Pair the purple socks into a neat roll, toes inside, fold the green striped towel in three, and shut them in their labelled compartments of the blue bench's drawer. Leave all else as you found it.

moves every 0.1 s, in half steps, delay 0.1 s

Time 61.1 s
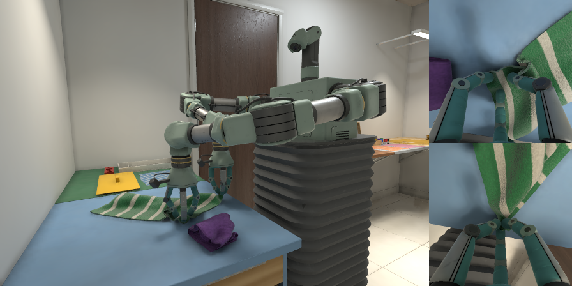C507 R507568442500600500485500599003t500492647i508506648m490506649e476484499 L476575407500600499405500531028t500521646i519489646m481488646e535506369

Lt500496500i496502500m503502500
Lt500495500i495503500m504502500
Lt500495500i495503500m504502500
Lt500495500m503502500
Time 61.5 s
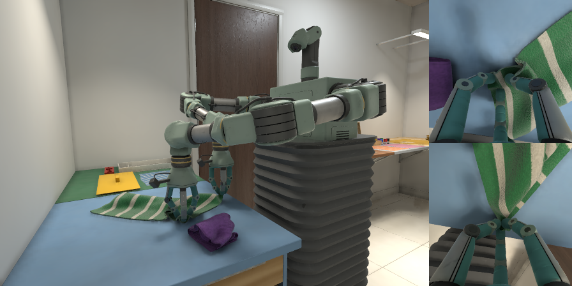C507 R507568442500600500485500599003t500492647i508506648m490506649e476484499 L476575407500600499405500531019t500516647i515491647m484490646e535506369

Lt500495500i496503500m503502500
Lt500495500i495503500m503502500
Lt500495500m503502500
Lt500495500i495503500m504502501
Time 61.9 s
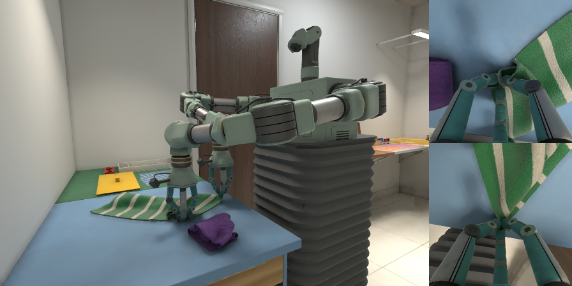C507 R507568442500600500485500599003t500492647i508506648m490506649e476484499 L476575407500600499405500531010t500511647i511493647m486492646e535506369

Lt500499499i499501499m504503500
Lm505504500
Lt500492496i491506495m507505496
Lt500484492i480511488m517510489
L502504500t500476487i472516480m525515481
